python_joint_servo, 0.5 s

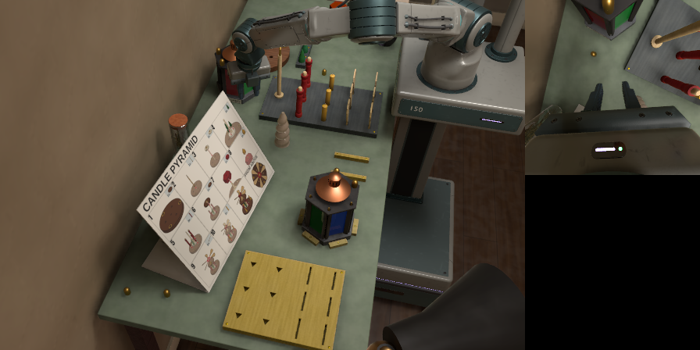R joints 35 64 -59 96 55 52 39, 189 -540 131, -16 -8 -98, -50 87 1, 35. Torso joints 609. Base. Camera 1329 -210 1145, -63 -16 -76, -24 97 0
arm.servo_j([0.607, 1.112, -1.036, 1.667, 0.961, 0.915, 0.678])
arm.gripper.move(0.035)
torso.move(0.609)
base.move(0.000, 0.000, 0.000)

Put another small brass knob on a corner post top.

arm.servo_j([0.806, 1.341, -1.025, 1.321, 0.976, 1.003, 0.998])
